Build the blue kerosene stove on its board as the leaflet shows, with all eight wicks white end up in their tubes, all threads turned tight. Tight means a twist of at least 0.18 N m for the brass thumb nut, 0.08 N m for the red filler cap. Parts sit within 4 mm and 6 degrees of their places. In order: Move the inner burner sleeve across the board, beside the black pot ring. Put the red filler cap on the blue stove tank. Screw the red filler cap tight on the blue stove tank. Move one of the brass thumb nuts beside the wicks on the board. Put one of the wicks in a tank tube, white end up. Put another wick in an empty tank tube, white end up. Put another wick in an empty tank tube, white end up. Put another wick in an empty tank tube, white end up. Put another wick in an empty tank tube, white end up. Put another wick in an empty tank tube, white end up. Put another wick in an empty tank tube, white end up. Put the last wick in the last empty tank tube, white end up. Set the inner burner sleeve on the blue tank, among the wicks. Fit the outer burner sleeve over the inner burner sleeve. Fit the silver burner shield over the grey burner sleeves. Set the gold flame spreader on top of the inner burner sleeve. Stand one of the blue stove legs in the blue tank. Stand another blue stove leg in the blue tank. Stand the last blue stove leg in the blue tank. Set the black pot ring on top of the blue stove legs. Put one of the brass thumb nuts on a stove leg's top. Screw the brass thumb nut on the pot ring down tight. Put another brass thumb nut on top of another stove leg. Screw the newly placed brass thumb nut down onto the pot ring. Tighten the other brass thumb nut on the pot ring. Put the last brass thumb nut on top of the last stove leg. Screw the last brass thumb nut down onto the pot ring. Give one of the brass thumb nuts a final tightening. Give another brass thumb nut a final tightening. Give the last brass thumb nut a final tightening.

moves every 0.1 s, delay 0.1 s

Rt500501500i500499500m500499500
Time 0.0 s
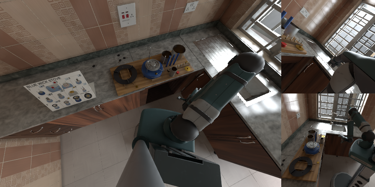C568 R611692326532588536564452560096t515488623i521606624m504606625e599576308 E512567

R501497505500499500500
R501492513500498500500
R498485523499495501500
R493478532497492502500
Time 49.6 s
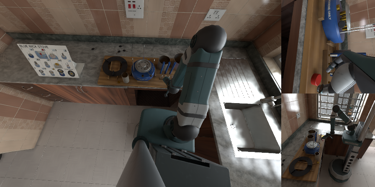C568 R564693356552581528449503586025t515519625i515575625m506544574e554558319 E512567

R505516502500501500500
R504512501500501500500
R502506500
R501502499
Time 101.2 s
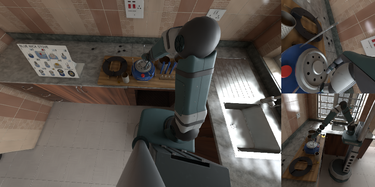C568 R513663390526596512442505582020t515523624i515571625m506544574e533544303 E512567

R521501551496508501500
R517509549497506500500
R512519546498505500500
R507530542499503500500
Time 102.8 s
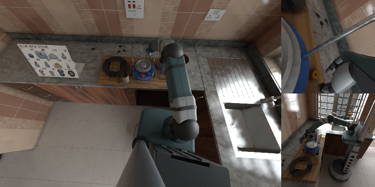C568 R522689432526597502454511588020t515523625i515571625m506544574e535586334 E512567

R494516499
R494518499500499500500
R495517498
R496513499
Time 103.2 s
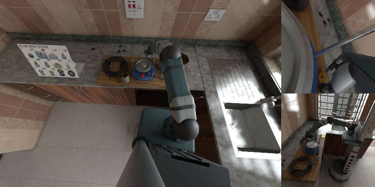C568 R520696431526597502453511588020t515523625i515571625m506544574e534590335 E512567

hold
R499502500
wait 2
Rt500507500i500496500
hold
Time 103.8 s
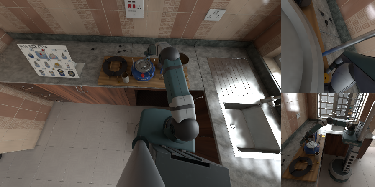C568 R519698431525597502453510588019t515523625i515570625m506544574e533593336 E512567

Ri500496500
Rt500505500i500495500
Rt500505500i501495500
Ri501494500
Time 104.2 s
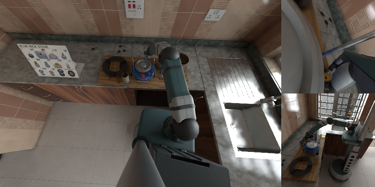C568 R519698431525597502453510588011t515530625i515568626m506544574e533593336 E512567

Rt500501499i501497499
Rt500505498i501493498m500500499
Rt500507498i501491498m500500497
Rt501507498i501492498
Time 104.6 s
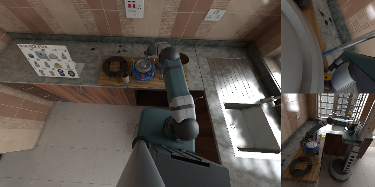C568 R519698431525597502453510588010t515531624i515567626m506544574e533593336 E512567

R501496499m500500497
R503488498m500500497
R506476497t500505499i501494499m500500497
R509464494500501500500t500504499i500496499m500500497
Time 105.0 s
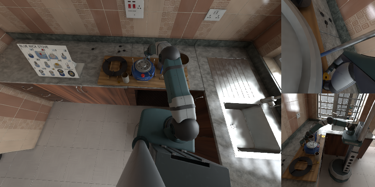C568 R519696431526597502453511588009t515531624i515566625m506544570e533591335 E512567

R511455492500502500500
R513451492500502500500
R513449491500502500500
R513448490499502500500t500505499i501495499
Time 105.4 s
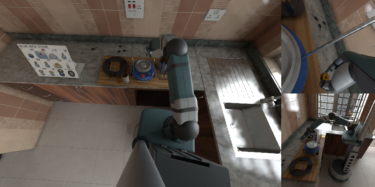C568 R523679428526597502455510589009t515531624i515566625m506544568e536576330 E512567

R515455483499502500500i501494499
R518468472499502500500t500506499m500500499
R517488463500502500500t501507498i501493498m500500498
R514509457500502500500
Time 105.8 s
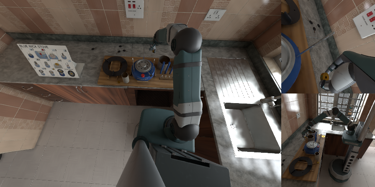C568 R529661420526597501457510590009t515531624i515566626m506544567e539560320 E512567

R513523455t501506499i501494499
R512527456499501500500t500504499i500496499
R512528456499502500500m500500501
R512528455m500500502
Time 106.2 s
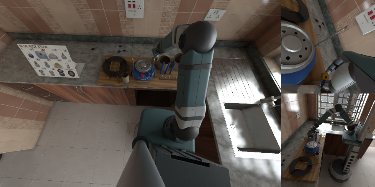C568 R535668402526597501459510591009t516531624i515566626m507544566e541552313 E512567

R511528455499502500500t500504499
R511528456
R512528456499502500500
R512528455499502500500
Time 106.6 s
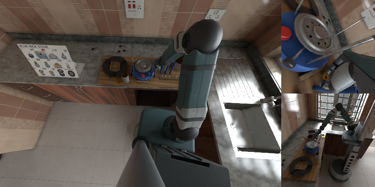C568 R539680383526597500462510592009t516531624i515567625m507544567e542550312 E512567

R511527457499502500500
R509524460
R507520467500501500500
R504515476500501500500
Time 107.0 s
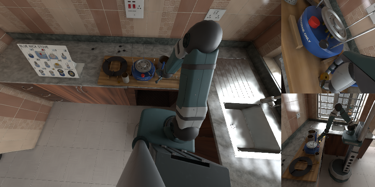C568 R543691365526597499464511593009t516531624i515567625m507544567e544552314 E512567

R502509486
R501503494
hold
hold
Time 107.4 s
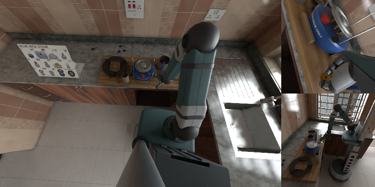C568 R544695358526597499465510593009t516531624i515567625m507544567e544554316 E512567

hold
R500503500
R501506500
R501508499
R501507499
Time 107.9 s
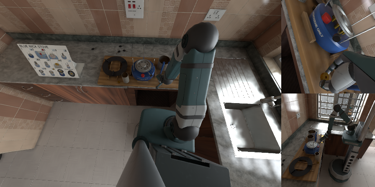C568 R544697358526597499465511593009t516531624i515567625m507544567e544555317 E512567

hold
hold
hold
Rt500502500i501498500
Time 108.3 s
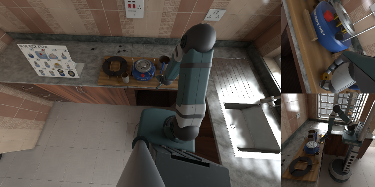C568 R544698358526597499465511593009t516531624i515567625m507544567e545557318 E512567

R500500500t500499500i500499500
Rt500498500i500502500
Rt500496500i500504500
Rt500493500i500506500m500500502
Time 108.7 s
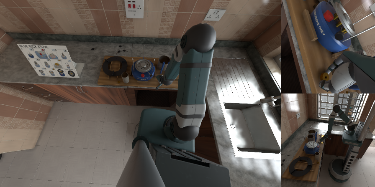C568 R544698358526597499465511593011t515529625i515567625m507544567e545557318 E512567

Ri500507500m500499503
Ri500507500m500500505
Rm500500505
R500497500i500504500
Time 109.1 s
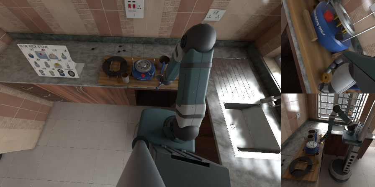C568 R544698358526597499465511593020t515523625i515572625m507543570e545557318 E512567

R500491500
R501488501501500500500i500498500
R501488502502499499500i500496500
R501491502
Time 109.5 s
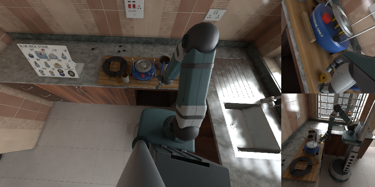C568 R545695358526597500465510593022t515522625i515575625m507543574e545553315 E512567

hold
Ri500499500
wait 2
Rt500499500i500501501
Rt499492501i499510502
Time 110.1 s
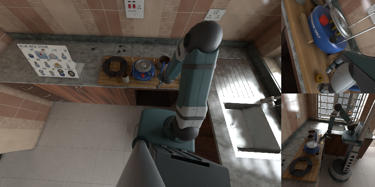C568 R545693358527596501464509593020t515522625i515572625m507543574e545553314 E512567

Rt500480501i500522501
Rt500472500i500525499
Rt501473498i501524497
Rt500483497
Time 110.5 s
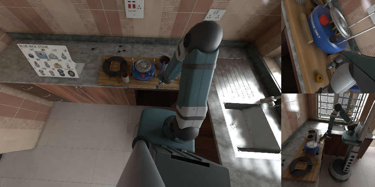C568 R545693358527596501464509593055t515500626i515595626m507543574e545553314 E512567

hold
hold
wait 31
Rt500502501i500498501
R501498503502498499500t500515501i500483500
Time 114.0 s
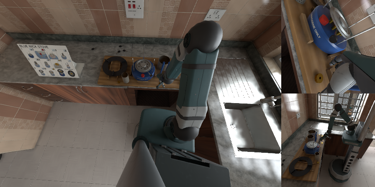C568 R545693358527596501464509593071t515488623i515606624m507543574e545553314 E512567

R502496506504496497500
R503495510506493495500i500486496
R503494512508492494500i500487483
R504492514510491492500i500489484
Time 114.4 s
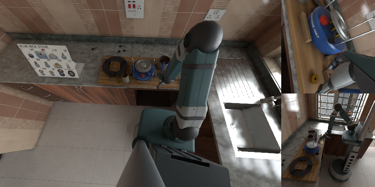C568 R546691362531595509458505591047t515504627i516587622m507543574e545553314 E512567

R504491515511490491500t500499497i501491488
R505492516511491491500t500504494i501491496
R505492517510491491500t501510486i502489499
R505493516510492491500t500511484i501489500
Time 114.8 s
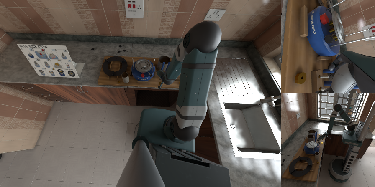C568 R548688369540587527446498584036t516507622i517573608m507543574e545554315 E512567

R504495513509493491500t501510487i501495500
R504500509507495493500t500509493i500497500
R504504505505497495500t501509498
R503504502t501511499
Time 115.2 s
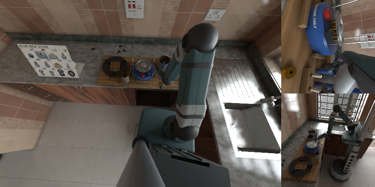C568 R550686374547578541439496579019t516520607i518565608m507543574e545556317 E512567

Rt500504500i500498500
Rt500499499i501496499m500500499
Rt501502500i500499500m500500501
R500501500i500501500
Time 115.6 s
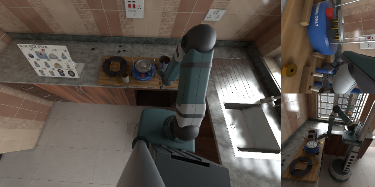C568 R550687375548577542438495578012t517525606i518562607m507543573e546558319 E512567

R500506499
R501511498t500500499i500499500
R501513498t500501499i501497499m500500498
R500511500i500499500m500500499
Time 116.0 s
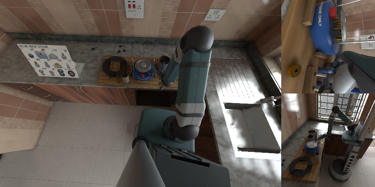C568 R551690374548577542438495579009t518528606i518562607m507543574e546561321 E512567

R500507500t500504499i500498499m500500498
Rt500501501i499502501m500500501
hold
hold
Rt500505500i501495500
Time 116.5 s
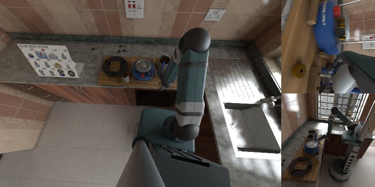C568 R551692374548577542438495579008t518531606i518563608m507543574e546563323 E512567

hold
hold
Ri500495500
Rt500501500i500495500
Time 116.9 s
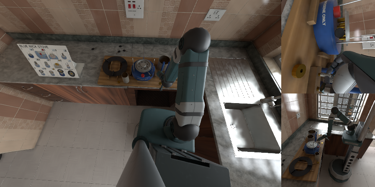C568 R551692374548577542438495579001t518535606i519558608m507543574e546563323 E512567

Rt500501500i500495500
Rt500499499i500499499
Rt500500499m500500498
R500499500t500502499i500498499m500500497
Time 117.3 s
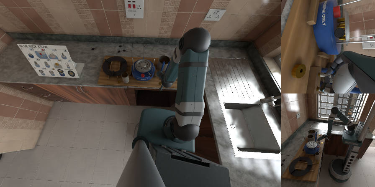C568 R551692374548577542438495579000t518535606i519555608m507543574e546563323 E512567

R500491500
R499482499m500500497
R494473497500498500500t500503499m500500497
R486467494500497500500i500498499
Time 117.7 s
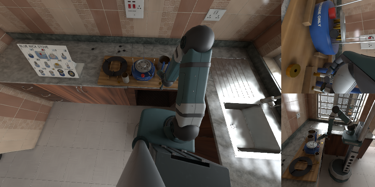C568 R550687374547577542438495578000t517535606i519555608m507544571e546559320 E512567

R478461492500495500500
R472458490500493500500
R468457490500492500500
R465458493500491500500
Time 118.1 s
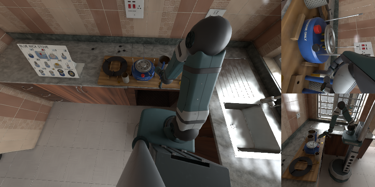C568 R540671371544577546432495573000t517535606i519555608m507543569e542546306 E512567

R461465502500491500500
R457473513500491500500
R455483524499491500500
R456491532500492500500
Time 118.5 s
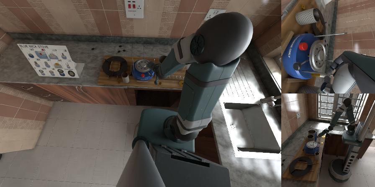C568 R522656375537577552421496562000t517535606i519555608m507543569e536537292 E512567

R463500538500494501500
R473506542
R491514541500501501500
R508520535501503500500
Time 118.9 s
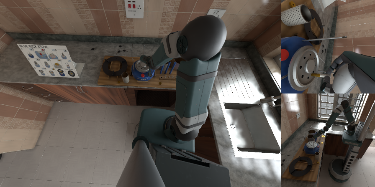C568 R511658390534577553419496558000t517535606i519555608m507543569e533541299 E512567

R513521524501503500500
R508517513500502500500
R504510505
hold
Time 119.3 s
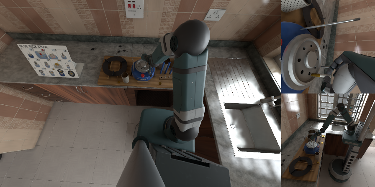C568 R515665399536577552421496561000t517535606i519555608m507543569e532549309 E512567

hold
R501500499501500501500
hold
R500500500500500500500
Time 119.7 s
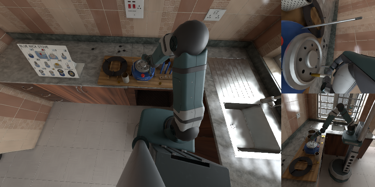C568 R515666399536577552421495561000t517535606i519555608m507543569e532550310 E512567

hold
hold
R499503500
R497506501
